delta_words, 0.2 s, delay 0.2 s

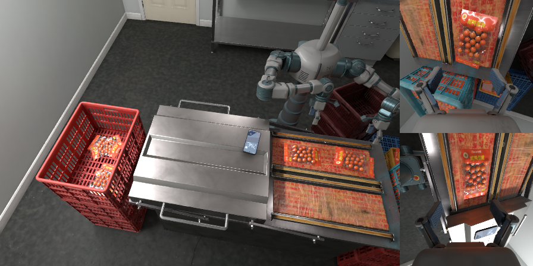R 659 1195 914, -6 94 -34, -16 -34 -92, 96. L 958 1200 786, -6 95 -32, 19 32 93, 96. Base. Camera 2268, 0 82 57, 100 0 0

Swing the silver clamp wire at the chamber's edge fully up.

R right 5 down 5 near 1 tipaway 1 L right 5 down 5 near 1 tipaway 0 B500502500
